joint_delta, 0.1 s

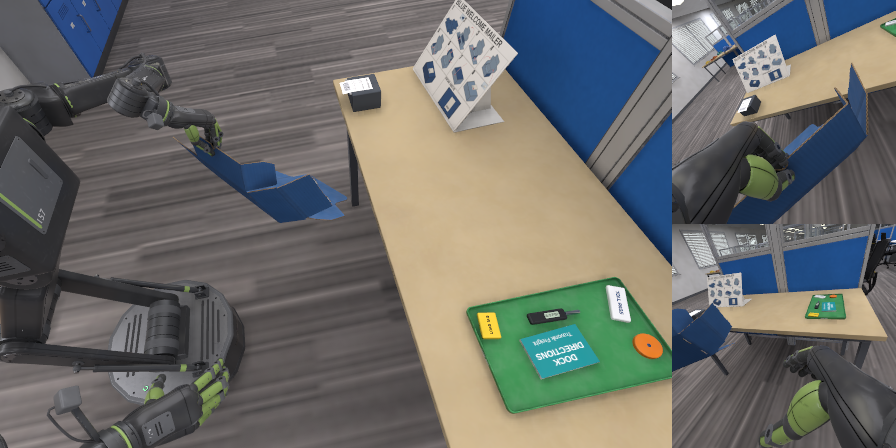R joints -6 56 36 99 100 -82 11, 397 -418 1000, 0 71 -71, 100 0 -1, 92, tips 14 -6 124, 21 100 125, 4 100 125, -13 101 121, -28 100 105. L joints 78 36 -65 126 49 -113 98, 455 122 1039, 10 -12 -99, -91 -41 -5, 0, tips 15 -39 123, 21 -51 126, 3 -49 125, -12 -47 122, -28 -49 109. Torso joints 413. Base. Camera 668 -639 1664, 6 58 -81, 98 -20 -7

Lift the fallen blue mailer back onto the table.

R499498500500499501498499t500500500m500500500r501500500l500500500 L563497459511511520494500t499466482i497528485m501508496r500507496l500500500 T501 B500500500
